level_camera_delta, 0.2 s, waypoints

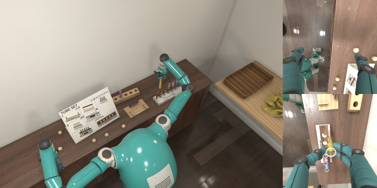R 190 1339 1265, -1 100 1, -55 -1 83, 14, tips 0 -16 145, 12 15 146, -12 16 146. L -545 1406 570, 1 100 1, -57 0 82, 126, tips 0 75 145, 12 -74 147, -12 -74 147. Base. Camera 2382, 1 77 63, 100 -2 0

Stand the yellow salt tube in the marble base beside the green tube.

R547510493499498499486t500512495i500491497m500490497 L500500500500502500500 B500500500
